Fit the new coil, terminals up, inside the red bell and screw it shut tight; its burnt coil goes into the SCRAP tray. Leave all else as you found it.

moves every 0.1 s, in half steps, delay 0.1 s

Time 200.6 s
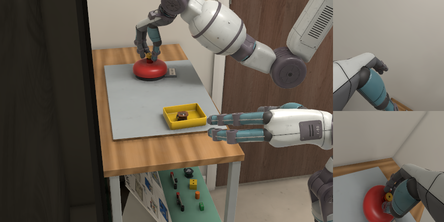C530 R486647602501600501422500562027t522534653i534582655m509581654e604653587 L536610430437533570577516562119t521513652i530370654m506370654e689650434

R500498502498390504500m500501500
R500498502496390504500
R500498502496388502500
R500500500496388502500e485464611
R500498500496390502500
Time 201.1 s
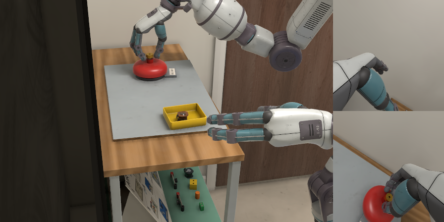C530 R486647602501600502403501474028t522534653i534582655m509582654e607650613 L536609430437533570577516562119t521513652i530370654m506370654e689650434

R498498500496390502500e451448580
R498496500496392502500
R498498500494426500500
R500498500496470500500
hold
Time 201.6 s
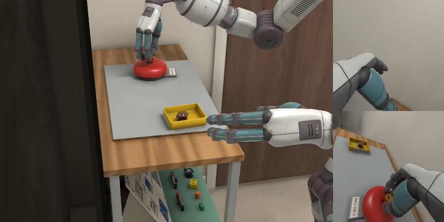C530 R486648602500600501454501411028t522534653i534582655m509582654e596637633 L535610430437533570577516562119t521513652i530370654m506370654e689650434

hold
R500498500498500500500
hold
Rt500503500i500497500m500497500
Rt500506500i500494500m500495500
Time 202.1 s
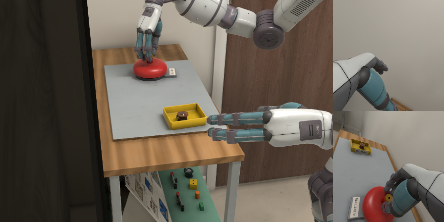C530 R486647602500600500455500411028t522534653i534582655m509582654e596637633 L536610430437533570577516562119t521513652i530370654m506370654e689650434

R500500502t500501500m500495500
Ri499494500m500495500
R500500500500502500500t500508498i499497499m500498499
Rt501520495i499493498m500494497
R500500500500518500500t503530490i498489496m499490495
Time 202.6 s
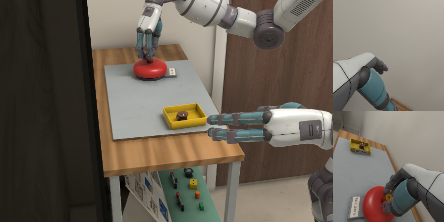C530 R486647602500600500454500411018t522537653i533575654m509576654e596637634 L536610430437533570577516562119t521513652i530370654m506370654e689650434

R498500500500560498500t503530489i498488495m499489495e537534469
R498500500500594498500i498487495m499488495
R500500500500608500500t503526490m500491496e554554424
R498500500502612500500t503525492
R498500500502612500500t502524492i497488496m500492497e525542394
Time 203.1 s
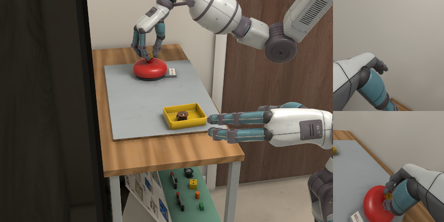C530 R486647602501600499408500461013t522541653i534575654m508574653e605646623 L536609430437533570577516562119t521513652i530370654m506370654e689650434

R498500500502610500500t502522492m500493497
R498500500502612498500t502521493i498489497m500494498
R498500502502612498500t502520494i498490497
R500500502504610498500t502519494m500495498
R500500500504610496500t502518495i498491497
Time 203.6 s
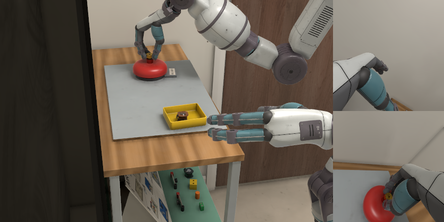C530 R486647602500600498419501559014t522540653i534575654m508573653e606653593 L536610429437533570577516562119t521513652i530370654m506370654e689650434

R500500500504612496500t501517495m500496499e438468399
R500500500504610496500
R500500500504606496500t501517495i498492497m500497499
R500500500502592496500t501516495e429444406
R500500498502554496500t501515496
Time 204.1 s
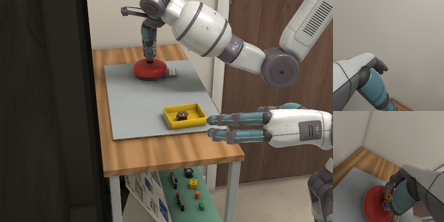C530 R486647602499600499507501600014t522539653i534574654m509573653e589644566 L536610430437533570577516562119t521513652i530370654m506370654e689650434

Ri498493498
Rt501516495i498491497m500495498e498498494
Rt501517495
hold
Rt501512497i499493498m500497499
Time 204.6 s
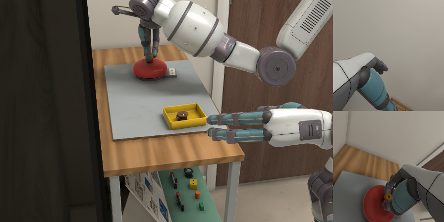C530 R486647602500600500523500597014t522540653i534575654m509574653e584639557 L536610430437533570577516562119t521513652i530370654m506370654e689650434

Rt500503499i500498499m500499499
Rt500499500i500501500m500501500
R502500500500496500500
Rt500499500i499501500m500501500
Ri499501500m500501500
R500500502500488500500t500497500i500503500m500504500e510512525
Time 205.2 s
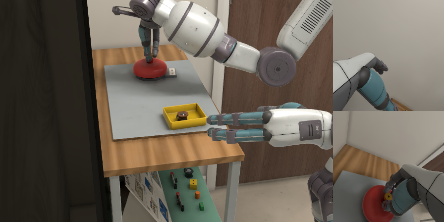C530 R486647602500600500521500598018t522538653i534577654m509575653e584639557 L536610430437533570577516562119t521513652i530370654m506370654e689650434

R498502502500448502500t500495500i500505500m500506501e539538569
R498502504498410502500t500496500
R502500504498392502500t500498500i500502500e575552590
R502496502498390502500
R500500500498388504500
